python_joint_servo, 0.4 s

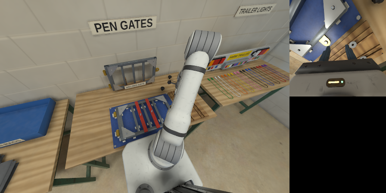R joints 40 36 114 0 30 -92, 432 -309 96, 0 0 -100, 79 -61 -1, 49. Torso joints 599. Base. Camera -4 126 776, 60 -20 -78, -31 -95 0
arm.servo_j([0.695, 0.633, 1.984, 0.003, 0.530, -1.607])
arm.gripper.move(0.049)
torso.move(0.599)
base.move(0.000, 0.000, 0.000)

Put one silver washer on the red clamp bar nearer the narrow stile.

arm.servo_j([0.824, 0.795, 1.640, -0.005, 0.707, -2.166])
